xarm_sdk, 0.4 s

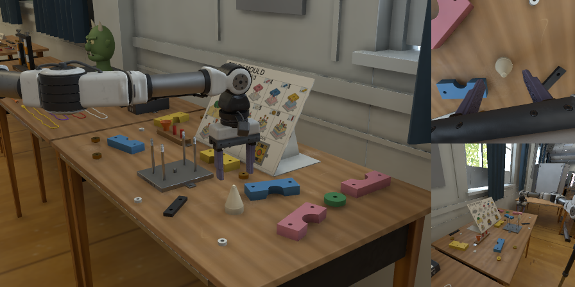R 693 -474 109, 1 -1 -100, -97 26 -1, 68. Base. Camera -32 -1284 564, 60 73 -33, 77 -64 -2
arm.set_servo_cartesian([693.1, -473.6, 108.8, -179.6, -0.2, -104.9])
arm.set_gripper_position(527)
base.move(0.0, 0.0, 0.0)

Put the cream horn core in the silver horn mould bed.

arm.set_servo_cartesian([693.9, -468.3, 95.0, -179.6, -0.1, -105.0])
